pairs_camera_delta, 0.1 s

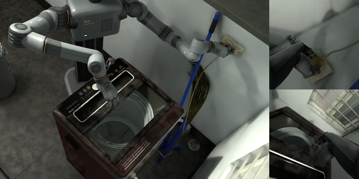R -126 43 1311, -18 43 88, 63 74 -23, 32, tips 17 23 123, 26 71 125, 6 71 124, -15 71 121. L 525 -247 1520, 60 -47 65, -73 -65 21, 36, tips 17 -19 123, 26 -71 125, 6 -74 125, -14 -43 56. Base. Camera 2262, 14 -49 -86

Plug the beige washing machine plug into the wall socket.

R: position x=+1 y=-2 z=+0 rotation rx=-0.1 ry=-0.1 rz=+0.0 grip=+1 thumb thumb_x=+0 thumb_y=+0 thumb_z=+0 index index_x=+0 index_y=+0 index_z=+0 middle middle_x=+0 middle_y=+0 middle_z=+0 ring ring_x=+0 ring_y=+0 ring_z=+0 | L: position x=+9 y=-9 z=+6 rotation rx=+0.1 ry=+0.1 rz=-0.2 grip=-15 thumb thumb_x=+6 thumb_y=-50 thumb_z=-22 index index_x=-2 index_y=+29 index_z=-10 middle middle_x=+0 middle_y=+26 middle_z=-10 ring ring_x=+0 ring_y=+0 ring_z=+0
